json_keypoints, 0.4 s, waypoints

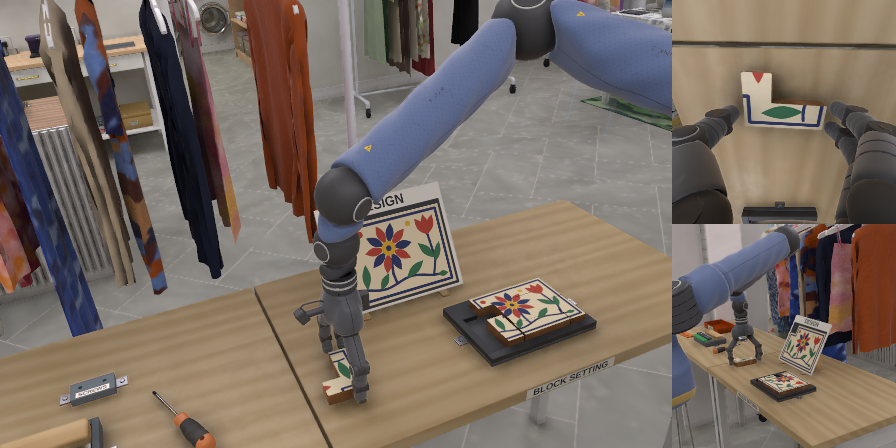R 713 160 32, 0 0 -100, 92 -40 0, 118, tips 0 -71 177, 15 70 178, -15 69 178. Base. Camera 103 671 764, 67 -57 -48, -67 -73 -8
{"arm": {"points": [712.3, 159.3, 152.4, 649.5, 187.1, 32.3, 775.7, 132.2, 32.5], "thumb": [0.0, -70.9, 177.0], "index": [15.2, 69.5, 178.4], "middle": [-15.2, 68.9, 178.4]}, "base": [0.0, 0.0, 0.000]}

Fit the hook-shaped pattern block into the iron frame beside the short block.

{"arm": {"points": [713.3, 159.4, 152.3, 655.1, 185.2, 32.2, 772.2, 134.2, 32.4], "thumb": [0.0, -63.9, 177.0], "index": [15.2, 65.5, 178.4], "middle": [-15.2, 64.9, 178.4]}}
